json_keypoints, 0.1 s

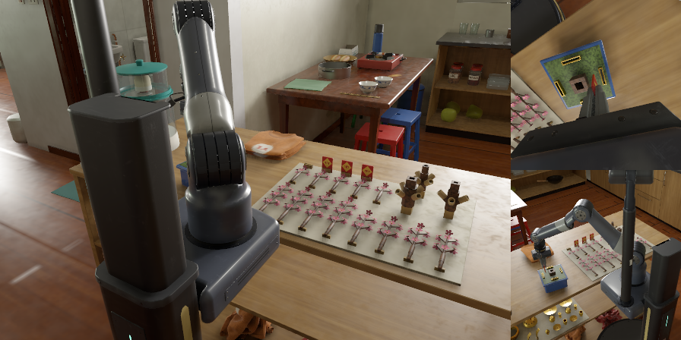R 464 389 937, 0 1 -100, 19 98 1, 3. Base. Camera -543 -474 1449, 76 48 -44, 52 -85 -3
{"arm": {"points": [463.7, 387.9, 1056.5, 461.8, 377.4, 936.4, 466.1, 399.8, 936.6]}, "base": [0.0, 0.0, 0.000]}

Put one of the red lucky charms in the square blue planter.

{"arm": {"points": [464.5, 390.4, 1053.7, 462.9, 381.2, 933.6, 466.6, 400.9, 933.7]}, "base": [0.1, 0.1, 0.000]}
